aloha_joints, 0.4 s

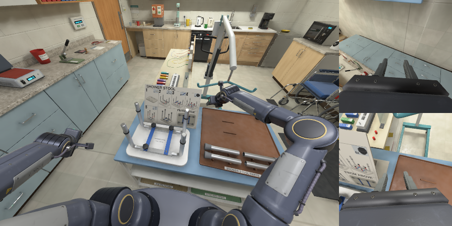R joints 16 49 39 71 120 -44 17, 701 -164 204, 56 15 -81, 28 -96 1, 44. L joints 7 -21 -37 130 115 -21 -89, 271 518 220, 45 45 -77, -88 7 -47, 45. Torso joints 512. Base. Camera 52 15 728, 69 12 -71, 18 -98 0
[0.122, -0.373, -0.644, 2.275, 2.012, -0.375, -1.552, 0.41, 0.280, 0.855, 0.678, 1.241, 2.100, -0.774, 0.296, 0.40, 0.512, 0.000, 0.000, 0.000]

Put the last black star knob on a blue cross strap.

[0.123, -0.373, -0.643, 2.276, 2.011, -0.375, -1.551, 0.41, 0.357, 0.968, 0.611, 1.098, 2.048, -0.679, 0.308, 0.40, 0.512, 0.000, 0.000, 0.000]
